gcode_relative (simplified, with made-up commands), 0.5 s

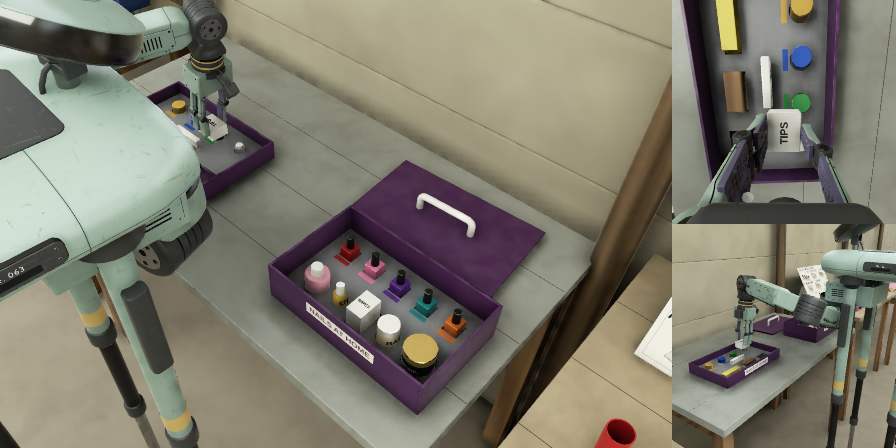R 509 303 99, 0 13 -99, 100 3 1, 41. Base. Camera -52 -684 914, 48 51 -71, 74 -68 1

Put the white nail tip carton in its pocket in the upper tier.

G91 G1 X-63.1 Y-43.3 Z-27.5 A0.0 B0.0 C1.6 S35.5
